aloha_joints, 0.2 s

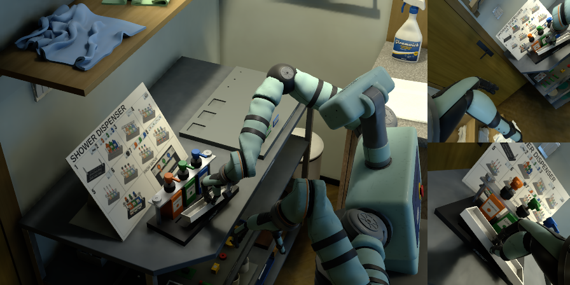R joints 129 29 -105 99 103 -88 144, 527 27 68, 0 1 -100, 95 -31 0, 0, tips 14 35 104, 20 45 105, 6 44 106. L joints 130 131 -62 128 156 -120 73, 302 383 315, 0 0 -100, -100 0 0, 81, tips 13 10 103, 18 -89 104, 3 -90 105. Torso joints 159. Base. Camera 102 1301 1329, 24 -75 -61, -96 -29 -2
[2.275, 2.293, -1.083, 2.235, 2.724, -2.100, 1.267, 1.00, 0.013, 0.010, 0.103, 0.018, -0.089, 0.104, 0.003, -0.090, 0.105, 2.247, 0.513, -1.828, 1.735, 1.801, -1.540, 2.512, 0.00, 0.014, 0.035, 0.104, 0.020, 0.045, 0.105, 0.006, 0.044, 0.106, 0.159, 0.000, 0.000, 0.000]

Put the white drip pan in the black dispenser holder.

[2.275, 2.293, -1.083, 2.235, 2.724, -2.100, 1.266, 1.00, 0.013, 0.010, 0.103, 0.018, -0.089, 0.104, 0.003, -0.090, 0.105, 2.248, 0.503, -1.839, 1.730, 1.787, -1.549, 2.510, 0.00, 0.017, 0.067, 0.085, 0.016, 0.029, 0.096, 0.003, 0.027, 0.094, 0.159, 0.000, 0.000, 0.000]
